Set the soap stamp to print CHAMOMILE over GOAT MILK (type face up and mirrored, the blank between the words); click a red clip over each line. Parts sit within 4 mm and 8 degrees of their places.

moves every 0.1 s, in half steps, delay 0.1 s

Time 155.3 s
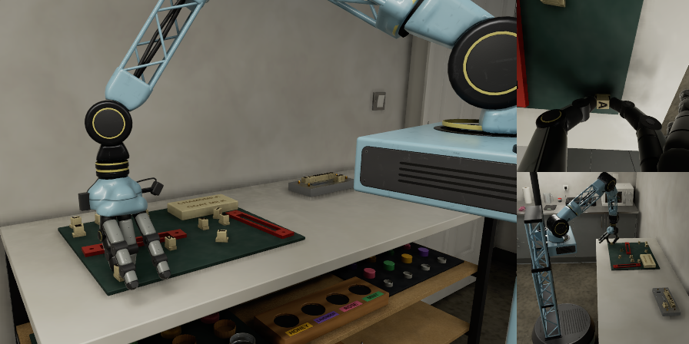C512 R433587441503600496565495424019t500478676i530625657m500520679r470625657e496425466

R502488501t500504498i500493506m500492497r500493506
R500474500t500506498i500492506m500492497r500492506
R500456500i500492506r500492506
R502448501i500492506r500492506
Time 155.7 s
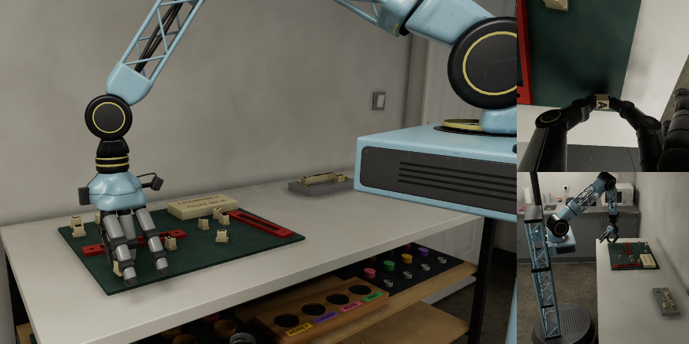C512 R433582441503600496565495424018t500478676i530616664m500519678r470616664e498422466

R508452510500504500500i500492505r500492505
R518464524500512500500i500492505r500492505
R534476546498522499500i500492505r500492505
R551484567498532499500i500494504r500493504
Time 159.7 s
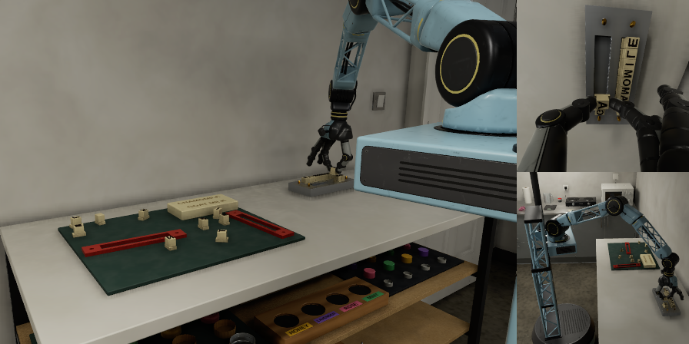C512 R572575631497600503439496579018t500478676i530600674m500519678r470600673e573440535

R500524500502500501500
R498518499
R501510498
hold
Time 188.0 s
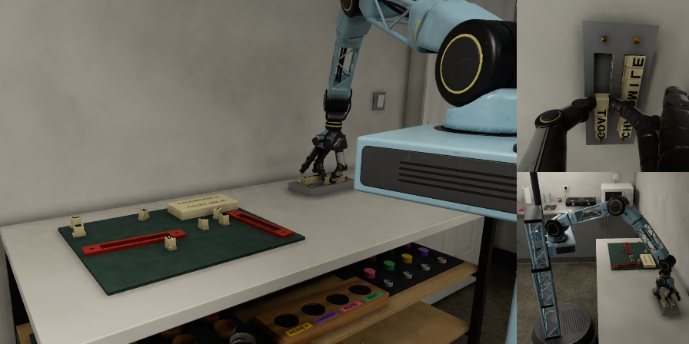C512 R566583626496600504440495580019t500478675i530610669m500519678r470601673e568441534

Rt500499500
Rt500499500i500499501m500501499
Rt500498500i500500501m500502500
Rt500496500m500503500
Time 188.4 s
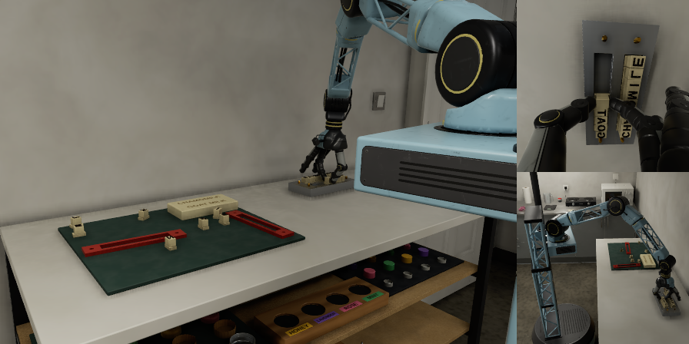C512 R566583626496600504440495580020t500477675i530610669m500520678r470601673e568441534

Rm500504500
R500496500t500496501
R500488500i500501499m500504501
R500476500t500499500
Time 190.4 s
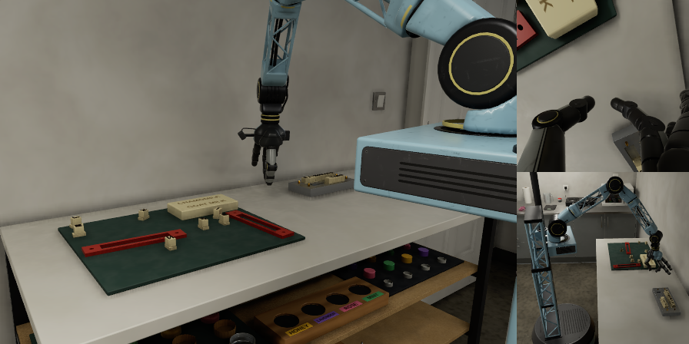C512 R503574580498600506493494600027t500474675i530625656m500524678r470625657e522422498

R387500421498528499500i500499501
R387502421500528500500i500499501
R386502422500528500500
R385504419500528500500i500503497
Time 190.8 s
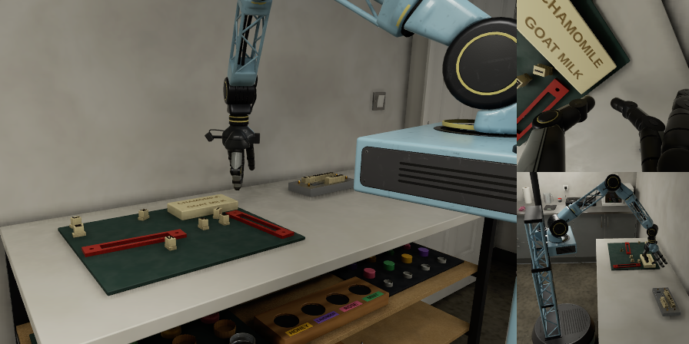C512 R479574563500600505514495599027t500474675i530623658m500524678r470625657e507424483

R387506421500528500500i500501499e430526418
R385508419500528500500i500501499
R385506419500528500500i500502498
R387508421500528500500
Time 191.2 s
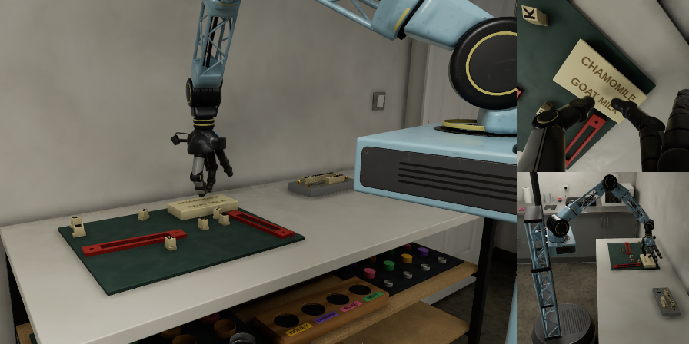C512 R456576546501600505535495594027t500474675i530623659m500524678r470625657e493430466

R389508422500528500500
R387508421500528500500
R385508419500528500500
R387508421500528500500
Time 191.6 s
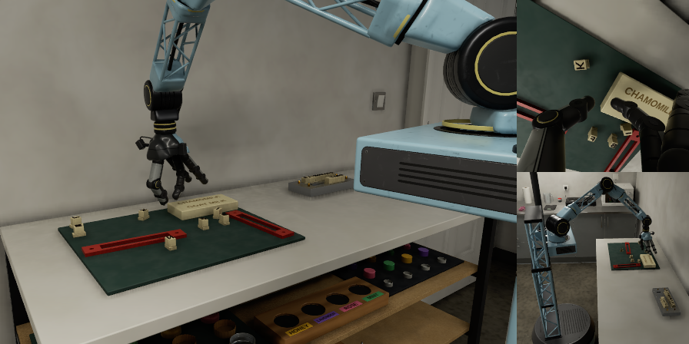C512 R432577529503600505553495584027t500474675i530623659m500524678r470625657e483439451

R387510421500528500500e462556439
R388508423499528502500e464562442
R387508421501528503500e468562450
R392506424502528501500
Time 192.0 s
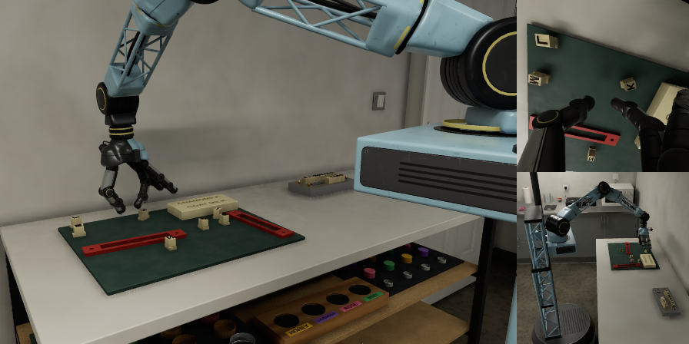C512 R409579513504600504570495571027t500474675i530623659m500524678r470625657e476451439

R399506428499526502500
R414504441499522502500
R436504455499516502500
R461502472499510502500
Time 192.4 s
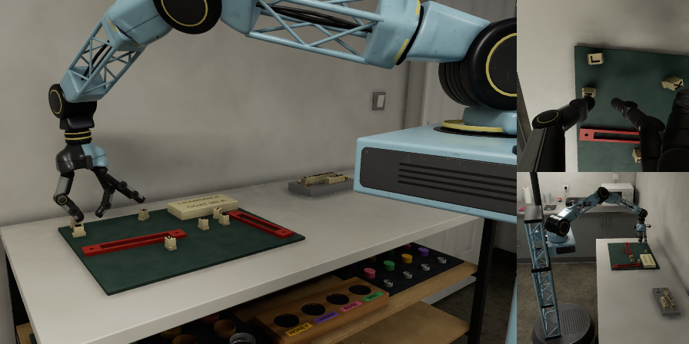C512 R391580499505600503581494559027t500474675i530623659m500524678r470624657e472463435

R480502487
R492500497501502503500
R497498501
R500498500
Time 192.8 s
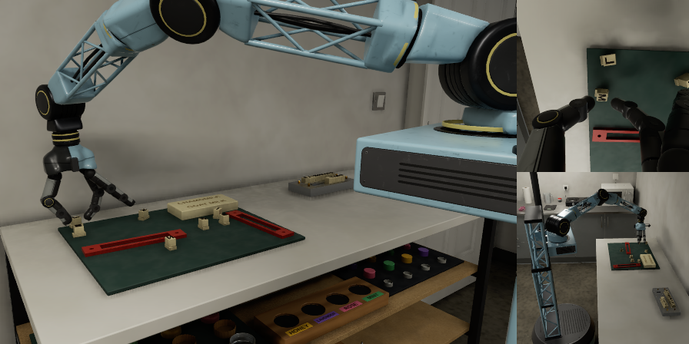C512 R388580497504600503582495557027t500474675i530623659m500524678r470624657e472465434

hold
hold
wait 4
Rt500496500m500504500
Rt500495500m500505500
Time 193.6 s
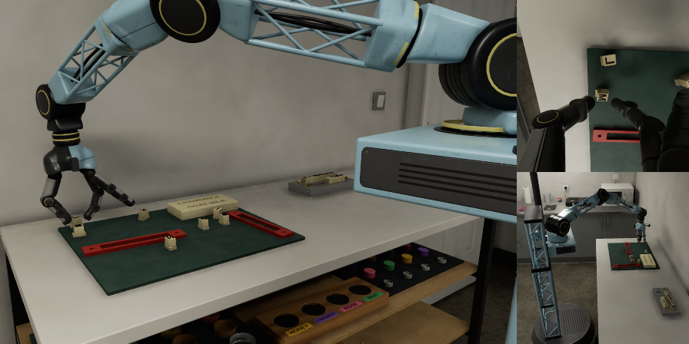C512 R388580498504600503582495557027t500474675i530623659m500524678r470624657e472464434

hold
hold
hold
hold
R502516504500504500500t500501500i500502498m500498500
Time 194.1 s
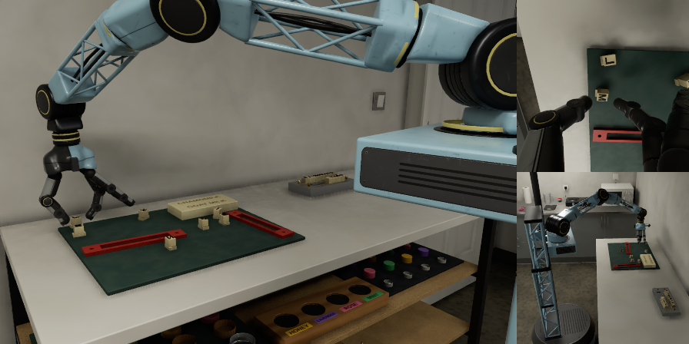C512 R388580498504600503582495557037t500469676i530623659m500529678r470624657e472464434

R502530504498508499500t500504500m500495500
R502536504m500495500
R502526501500502500500t500504500m500495500
R502512501t500504500m500495500
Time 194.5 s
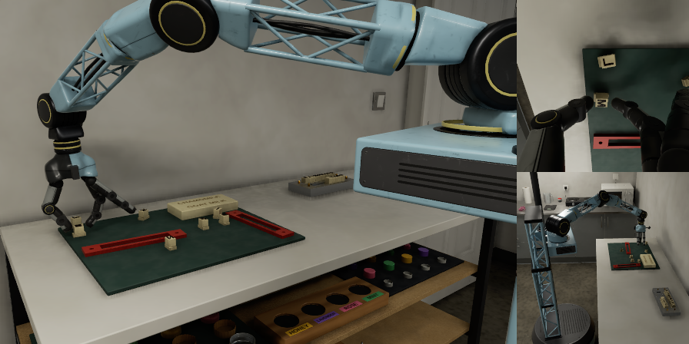C512 R388586498505600503584495554028t500473675i530622660m500524678r470624657e471469436

R501504498t500504500m500495500
Rt500504500m500495500
R500500500t500504500m500495500
Rt500499501m500499500
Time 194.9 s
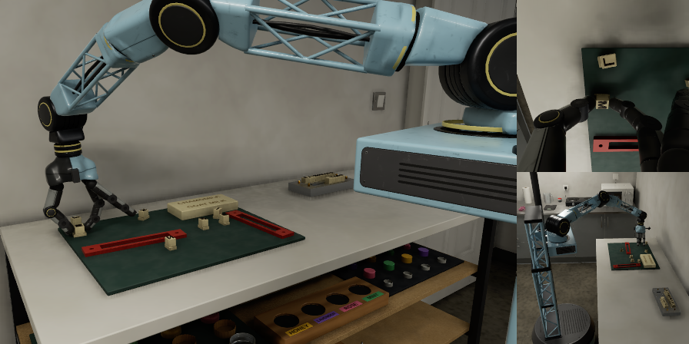C512 R388587498504600503584495554019t500477676i530622660m500519679r470624657e471469436

R500498500t500502499i500502498m500495498r500499501
R500486500t500504499i500497502m500492497r500495504
R500472500t500504498i500494505m500493497r500492507
R502456501t500505499i500494505m500493498r500492506
R503450502i500497502r500492506
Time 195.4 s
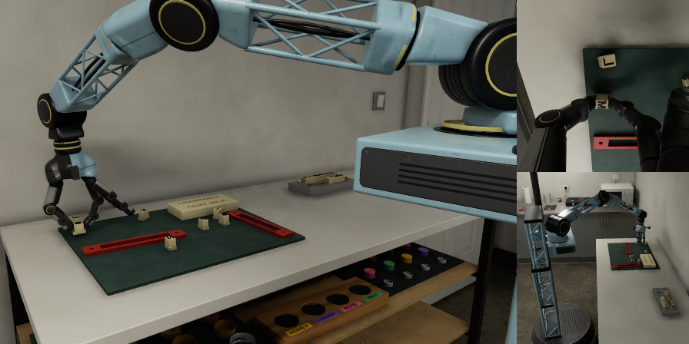C512 R388583498504600503584495554018t500476676i530615665m500518678r470619662e472465435

R512454508500498500500i500498502r500493505e504470491
R522464517500494500500i500498501r500492505
R544474531500488500500
R566482546498482499500t500505498r500494504
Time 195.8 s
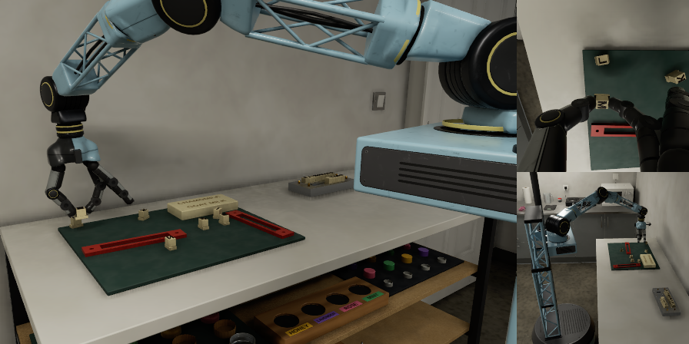C512 R392574500504600503582495556018t500477676i530610669m500518678r470609669e473458434

R590488564499476497500r500494503
R605494574501472498500
R610498577500470500500
R611498576500470500500i500505497m500492497r500498501
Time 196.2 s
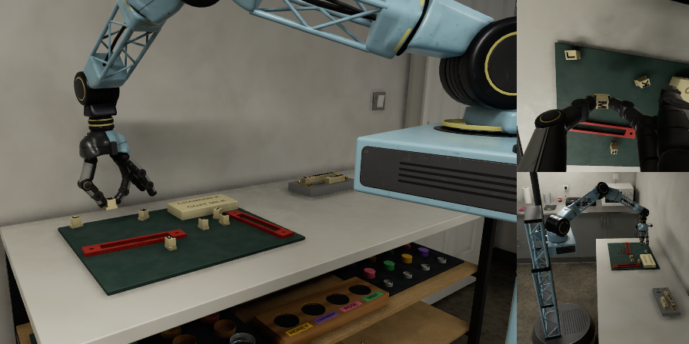C512 R410573514503600504571495570018t500477676i530606672m500518678r470602673e479445441

R611498578499470497500e531454547
R611498578499472497500e532458550
R611498578501472498500e535460556
R610498577500470500500e540460563
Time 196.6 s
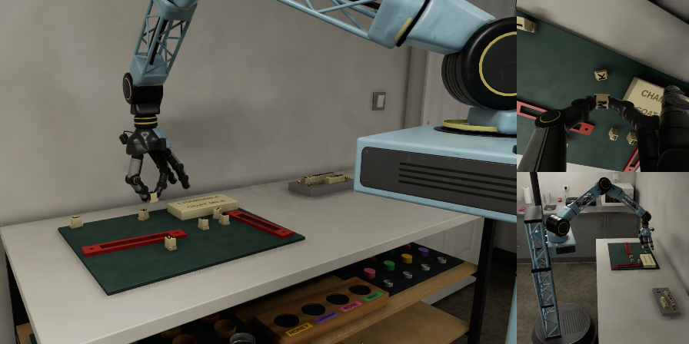C512 R433572530503600504554495584018t500477676i530609670m500518678r470600674e486435452

R611500576498470499500
R610498577498472499500
R611498578501472498500
R611500578501470498500
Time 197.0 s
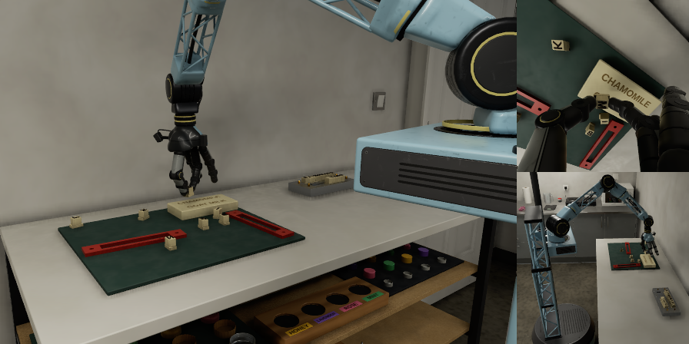C512 R456572547502600504535495594018t500477676i530609669m500518678r470600674e495428467

R610500577500470500500
R611500578500470500500
R612500577500472500500e560486573
R611500576500472500500e561490571
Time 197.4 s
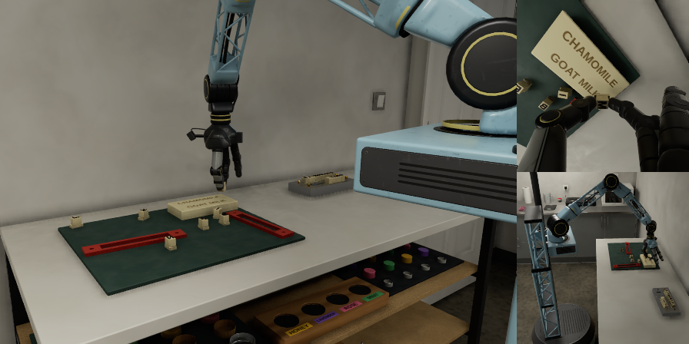C512 R479572563501600505513495599018t500477676i530609669m500518678r470600674e508423483

R610502577500472500500e564494574
R611502578500472500500
R612502577500470500500
R611502576500470500500
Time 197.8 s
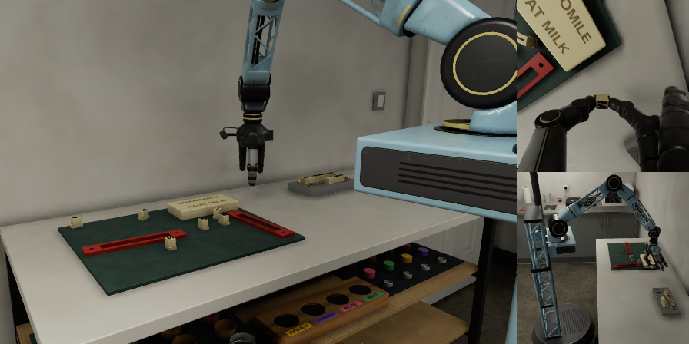C512 R502573580500600505492495600018t500477676i530609669m500518678r470600674e522422499

R610502577500472500500
R611502578500472500500
R612502577500470500500
R611502578500470500500e578518559
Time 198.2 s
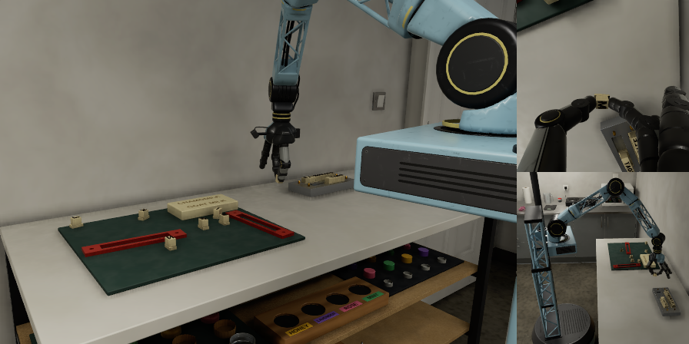C512 R524573596499600505470495595018t500477676i530609669m500518678r470600674e539424513

R610502577500472500500e576524555
R608502576502472501500e578526552
R604502571502474501500
R595502563502476501500
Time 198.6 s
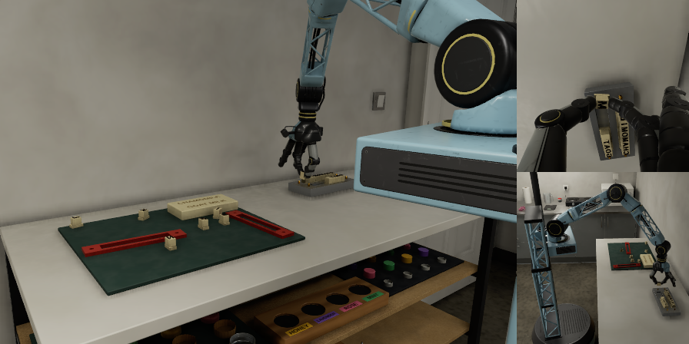C512 R547574613497600504451495587018t500477676i530609669m500518678r470600674e555430524

R572502550500480500500
R553500535501486498500
R530500520501492498500
R512500510
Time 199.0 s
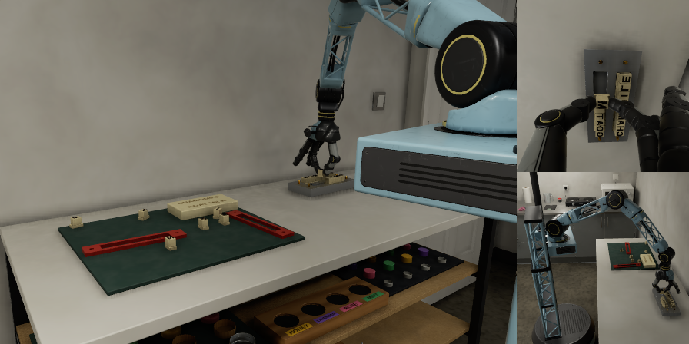C512 R561574622497600504440495580018t500477676i530609669m500518678r470600674e564434529

R503512502
R500522500
R498524499
R500518500
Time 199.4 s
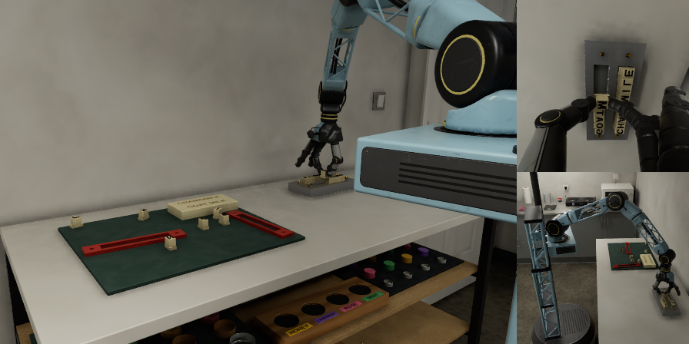C512 R562577623497600504439495579018t500477676i530609669m500518678r470600674e564436531

R500508500
hold
R500500500
hold
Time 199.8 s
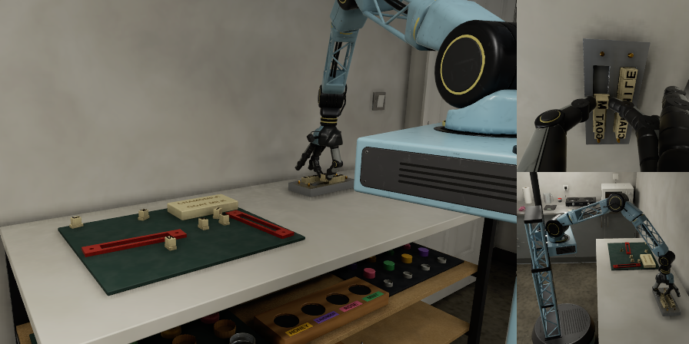C512 R562579623497600504439495579018t500477676i530609669m500518678r470600674e564437531

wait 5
R499500497
hold
hold
hold
R503504499501498503500
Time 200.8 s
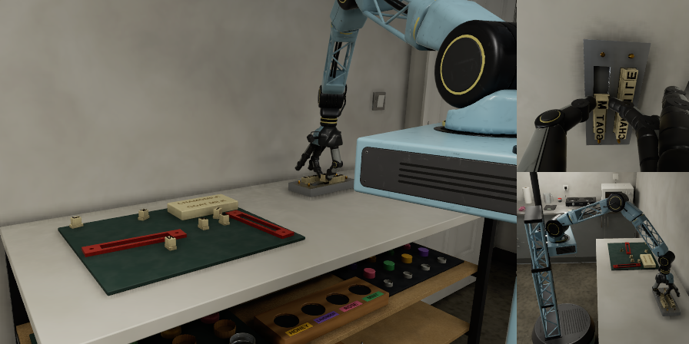C512 R562579623497600504439495579018t500477676i530609669m500518678r470600674e564437531

R504508498
R506510499
R500510500
R500508500
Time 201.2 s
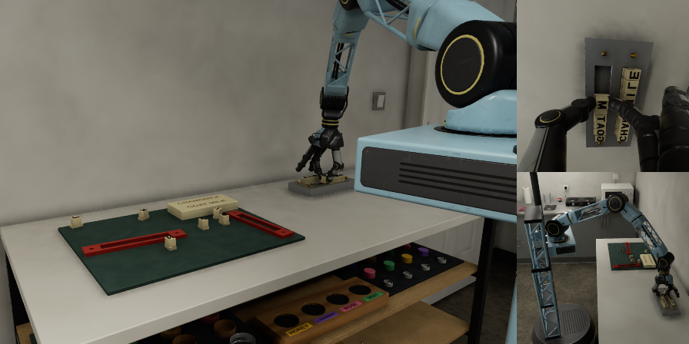C512 R562581623496600504439494579018t500477676i530609669m500518678r470600674e566438532

R500508500
R502508501
R502508501
hold
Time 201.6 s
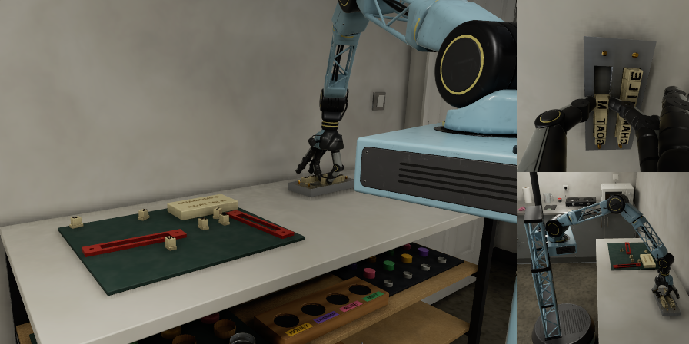C512 R562583623496600504439494579018t500477675i530609669m500518678r470600674e566439532

hold
Rt500502500i500501499m500496499
R500502500t500499500i500501500m500499500
Rm500501500
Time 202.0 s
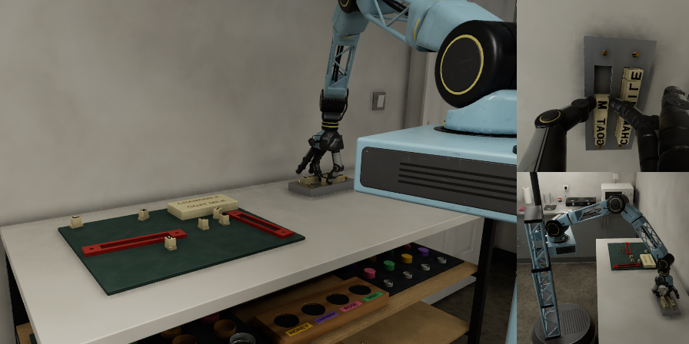C512 R562583623496600504439494579019t500477675i530608670m500519679r470600674e566439532

Rt500499500i500501499
Rt500498500m500501499
Rt500497500i500498502
Rt500495501m500503500
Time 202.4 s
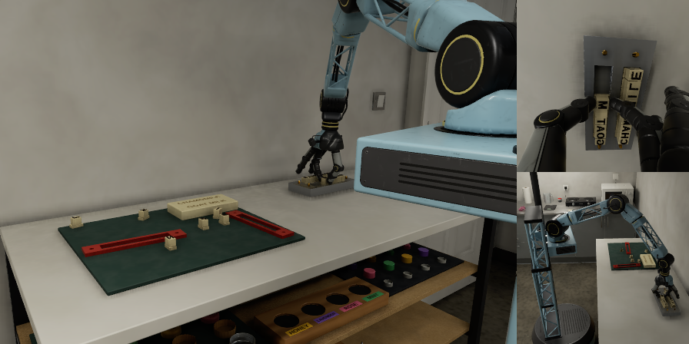C512 R562583623496600504439494579021t500476675i530609669m500520678r470600674e566439532

Ri500499501
R500496500t500495501i500501499
R500488500m500504500
R500476500t500498500
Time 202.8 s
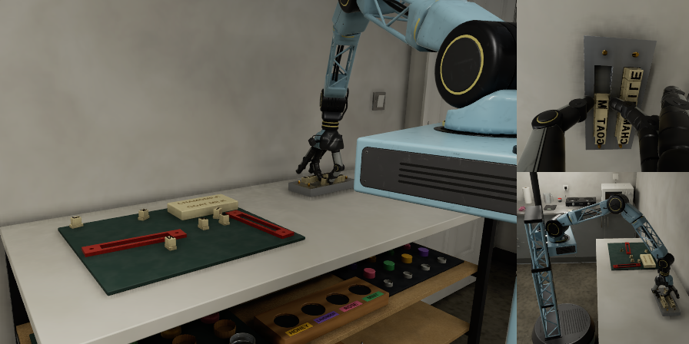C512 R563582623496600504439494579027t500472676i530606671m500523678r470600674e566438532

R500464500t500501500i500508495r500508496
R494464494t500503500i500515489r500515491
R486474488500502500500t500502500i500512491r500516489
R470486473500508500500i500507495r500514490
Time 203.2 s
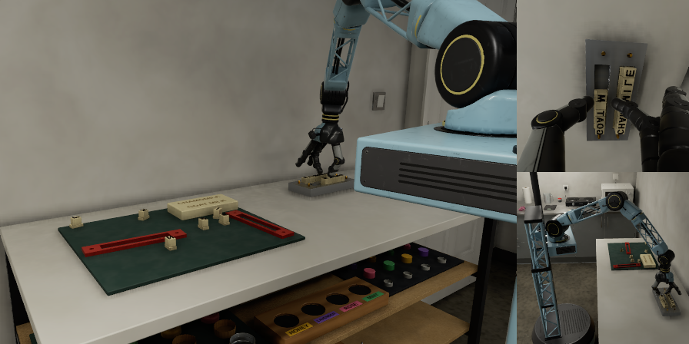C512 R561575622496600505439494579028t500473676i530614666m500524678r470613666e565433529

R450492455500516500500i500505496r500510492
R431494438498522499500i500505496r500506495
R415496422498524499500i500505496r500502498
R405498415500526500500i500505496r500505496e420464447
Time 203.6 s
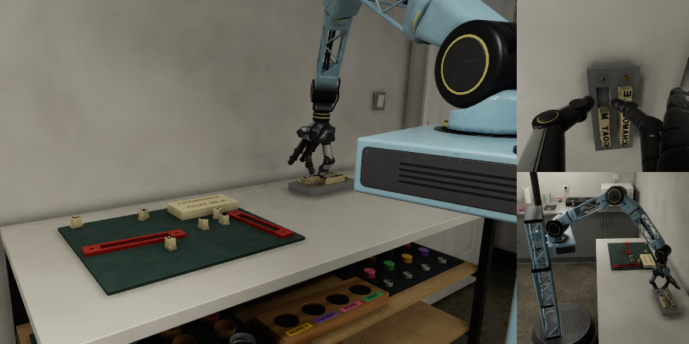C512 R548574610497600505451494587028t500474676i530617664m500524678r470621661e555426522

R404498410500528500500i500505496
R404498410498530499500i500505495r500503497
R404500413498530499500i500505496
R403502412498528499500i500505496
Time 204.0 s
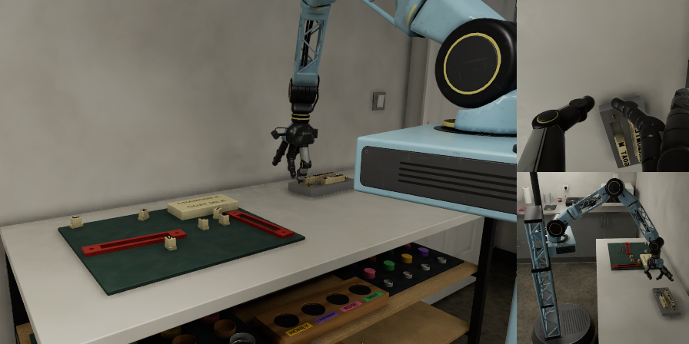C512 R529574591498600506471494595028t500474676i530620661m500524678r470624657e539420510

R403504412498528499500
R403504412500528500500i500502498
R404506413500528500500
R404510413498528499500
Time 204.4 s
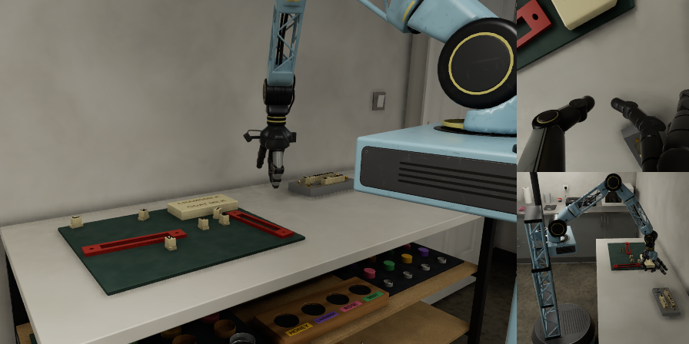C512 R509575572499600506491494599028t500474676i530624657m500524678r470625657e524417496

R403512412498528499500e422508427
R404514413498528499500e425510422
R404512413500528500500e430512420
R408510415500526500500e436514422
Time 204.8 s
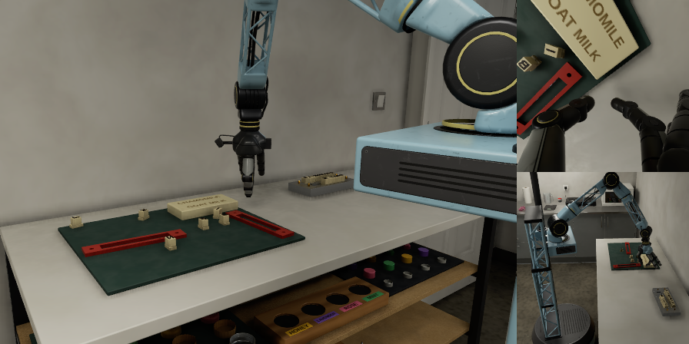C512 R489578554501600505513495599028t500474676i530624657m500524678r470625657e508419480

R413510421500524500500
R427510433500520500500
R447508450500516500500
R466504468500510500500
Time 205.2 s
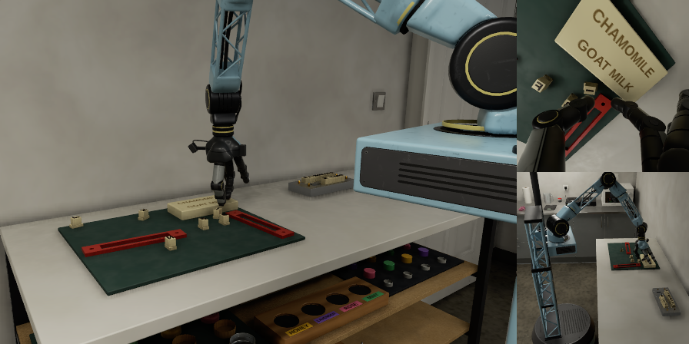C512 R474579539502600505528494596028t500473676i530624657m500524678r470625657e499422466

R482502483
R492502494499502502500
hold
hold
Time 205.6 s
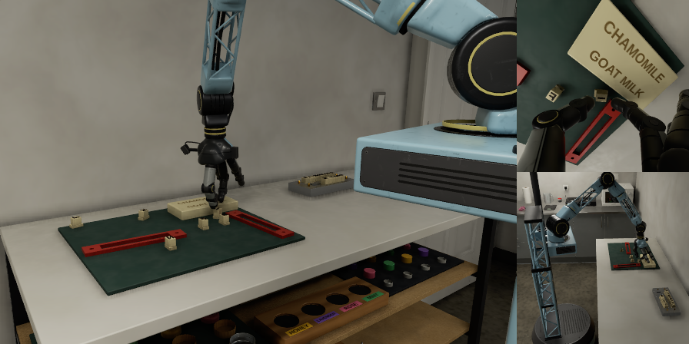C512 R471580537501600505530495595028t500474676i530624657m500524678r470625657e497423465

hold
Rt500498500m500502500
Rt500495500m500505500
Rm500504500
hold
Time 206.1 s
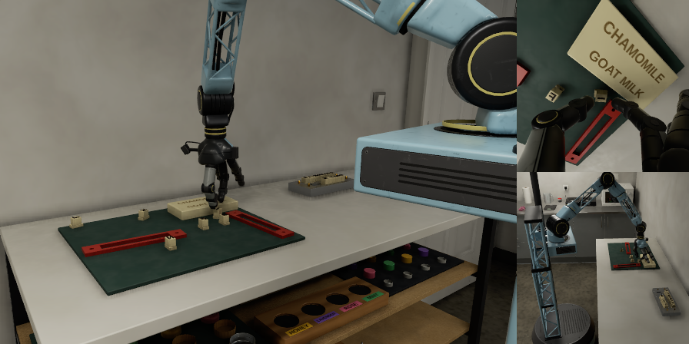C512 R471580537501600505530495595033t500471676i530624657m500527678r470625657e498423465

hold
hold
R503516499500508500500t500502500m500499500
R504530498500514500500t500505500m500495500
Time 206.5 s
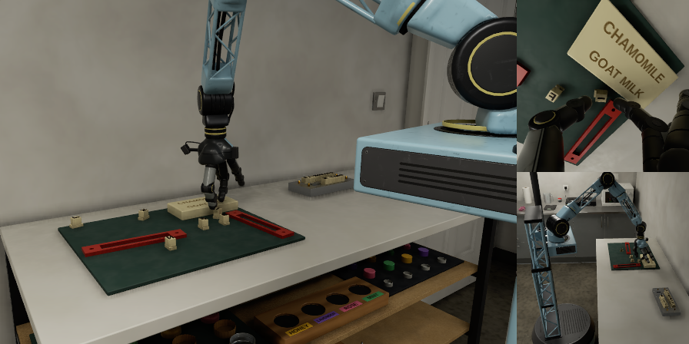C512 R472581537501600505532495595037t500469676i530624657m500529678r470625657e497423465

R503536499
R500526500500504500500t500505500m500495500
R500514500t500505500m500495500
R501504498t500505500m500495500
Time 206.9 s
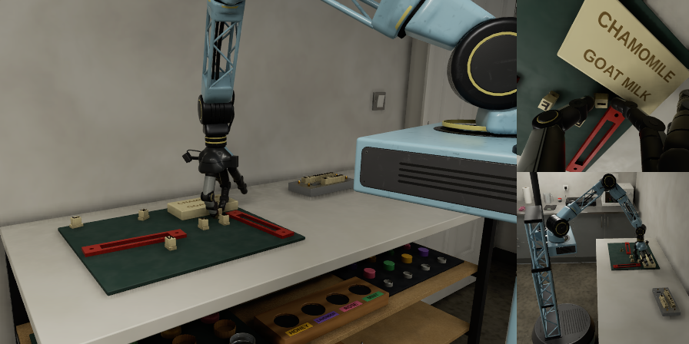C512 R472587537502600505537495593025t500475676i530624657m500523678r470625657e495427467

Rt500505500m500495500
Rt500505500m500495500
R500500500t500501499m500498499
R500498500t500503498i500495504m500493497r500495504
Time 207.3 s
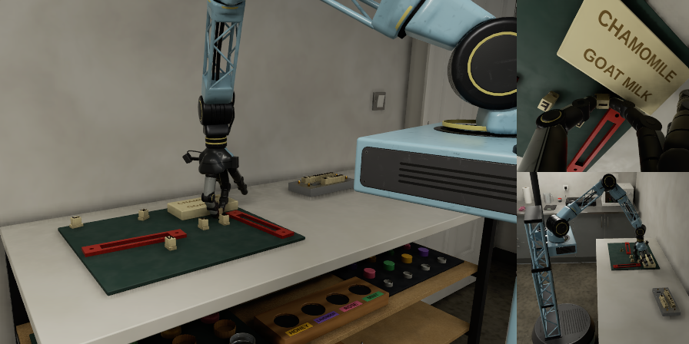C512 R472586537502600505537495593019t500478676i530624657m500520679r470625657e495427467

R500488500t500504498i500493506r500493506
R500474500t500505499i500492506m500493498r500492506
R500458500t500505499i500492506r500492506
R502448501i500492506r500492506
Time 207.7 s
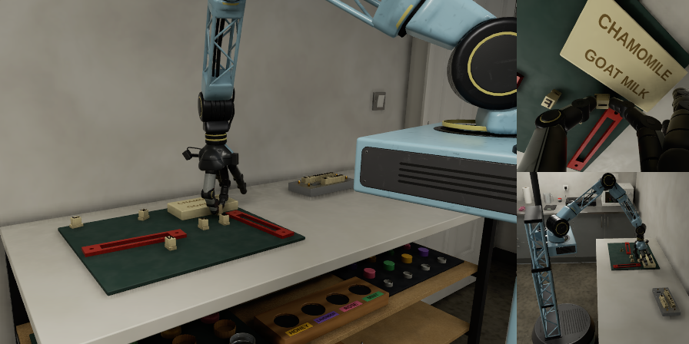C512 R472582537502600505537495593018t500478676i530615664m500519678r470616664e497424465

R509452511501496498500i500492505r500492505
R523464520501492498500i500492505r500492505
R541476539498486499500i500492505r500492505
R562482558498480499500i500493504r500493504e536484548
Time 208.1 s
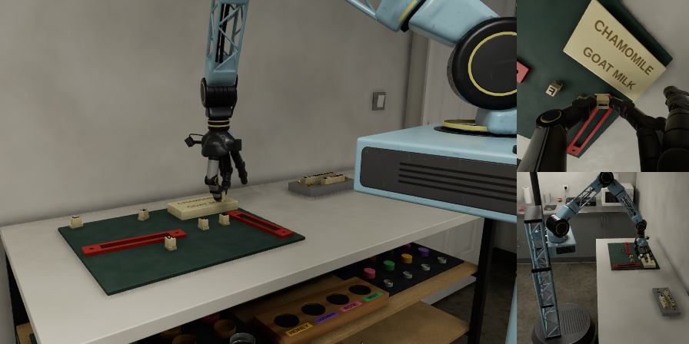C512 R476574541502600505531494595018t500478676i530606671m500519678r470606670e501418466

R584490580500474500500r500494503e549486568
R596496590500468500500e559490582
R605498596500466500500e567494590
R605500596499466502500e570498590
